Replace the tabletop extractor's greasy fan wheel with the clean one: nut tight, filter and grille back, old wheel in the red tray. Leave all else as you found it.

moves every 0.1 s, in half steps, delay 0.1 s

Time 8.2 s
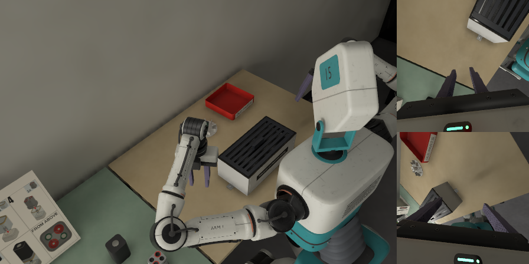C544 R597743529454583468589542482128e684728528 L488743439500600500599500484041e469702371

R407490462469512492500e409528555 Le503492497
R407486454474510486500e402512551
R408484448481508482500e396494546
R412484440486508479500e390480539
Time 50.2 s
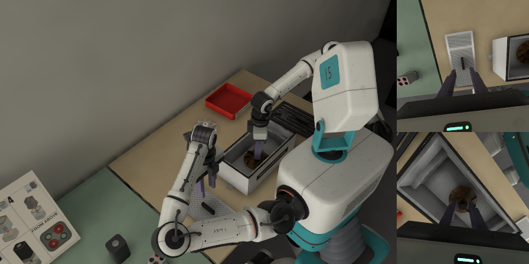C544 R544765490500600500471500404037e607677525 L494748435500600500570500572042e471701366

R499500498500604500500e503464472
R500500500500606500500
R500500500500606500500
R500500500500604500500
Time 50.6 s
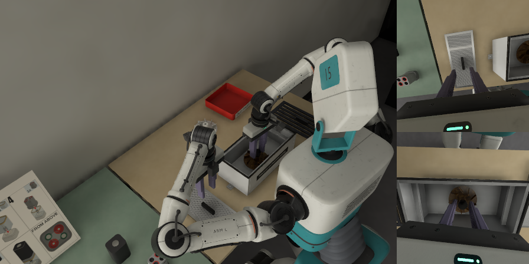C544 R543765490500600500411500455037e607670519 L494748435500600500570500572042e471701366

R500500500500604500500
R500500500500604500500
R502500499500604500500
R502500499500604500500e497464449
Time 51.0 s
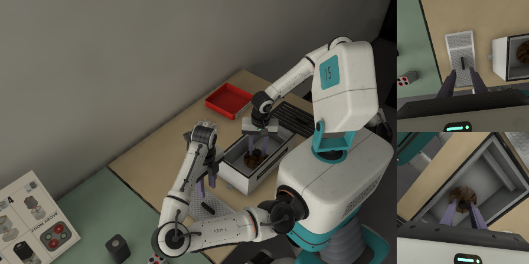C544 R544765490500600500405500532037e607663511 L494748435500600500570500572042e471701367

R500500500500604500500
R500500500500606500500
R500500500500606500500
R500500500500580500500
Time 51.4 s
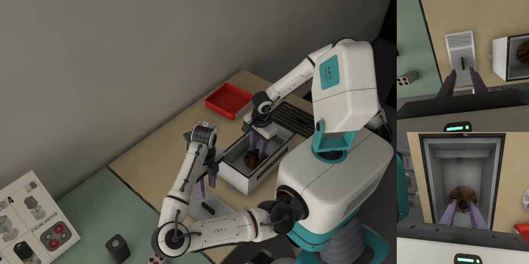C544 R544765490500600500458500591037e606656499 L494748435500600500570500572042e471701367

R498498501500538500500
hold
hold
R502502499500498500463
hold
